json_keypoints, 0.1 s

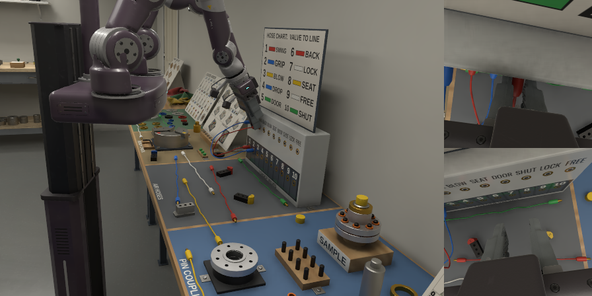R 445 60 288, 51 15 -85, 30 -95 0, 29. L 473 268 195, 39 12 -91, 29 -96 0, 16. Base. Camera 297 -1110 550, 3 95 -31, 100 -2 4
{"right": {"points": [384.4, 41.0, 390.2, 437.8, 83.2, 288.3, 452.4, 36.0, 288.4]}, "left": {"points": [426.9, 254.2, 304.5, 478.5, 250.8, 194.7, 468.1, 285.3, 194.7]}, "base": [0.0, 0.0, 0.000]}

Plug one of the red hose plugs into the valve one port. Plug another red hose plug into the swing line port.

{"right": {"points": [384.8, 41.0, 390.0, 438.1, 83.1, 288.0, 452.8, 36.0, 288.2]}, "left": {"points": [427.0, 254.1, 304.3, 480.5, 244.4, 194.5, 466.2, 291.9, 194.5]}}
